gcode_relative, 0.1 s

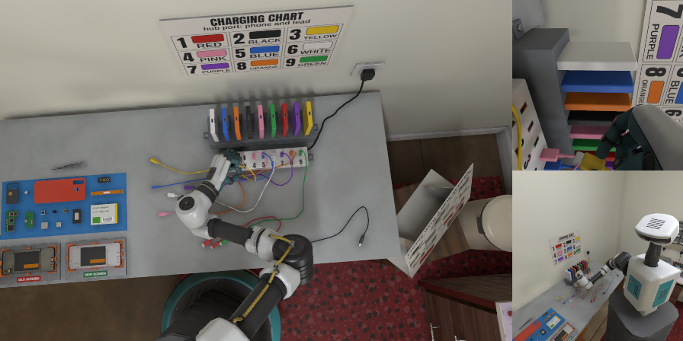R 157 -626 935, -60 -55 -58, 51 -82 25, 4, tips 19 33 106, 18 59 108, 7 45 65, -10 42 58, -22 41 53. Base. Camera 15 -454 2091, 8 -15 -99, -90 -43 -1

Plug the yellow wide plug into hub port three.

G91 G1 X2.3 Y-8.4 Z-8.9 A3.7 B2.3 C0.3 S0.4
M100 (thumb) -0.8 0.9 -0.9
